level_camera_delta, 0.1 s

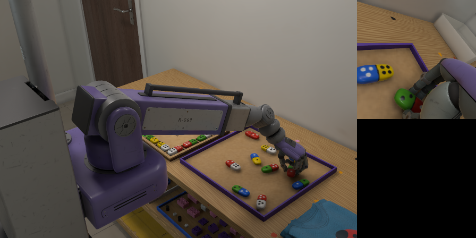R 340 854 1124, 0 100 0, 94 0 -34, 24, tips 15 26 122, 23 65 123, 6 65 123, -8 30 72, -16 31 63. Base. Camera 883, -3 49 87, 100 6 0

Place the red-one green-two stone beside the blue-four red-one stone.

R493472509500496500485t501513496i499494499m500495498r500499497l501499497 B500500500
